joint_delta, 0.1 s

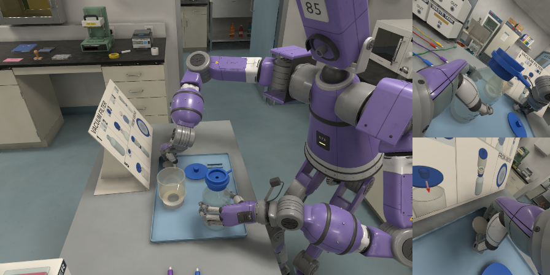R joints 118 55 -125 104 -119 89 -33, 453 -372 -1, 0 0 -100, -1 -100 0, 25, tips 16 20 106, 16 76 107, 7 44 68, -10 40 60. L joints 42 33 -41 116 39 -30 75, 465 -48 93, 0 -94 -34, -100 0 0, 77, tips 15 0 124, 21 -92 125, 4 -93 125, -12 -94 121. Torso joints 439. Base. Camera 819 422 712, -47 -69 -56, -82 57 0

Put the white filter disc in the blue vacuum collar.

R506504502504504504495485t500502500i500497500m500500497r500501498 L500500501500500499501485t502466498i499518500m500511500r500504500 B500500500
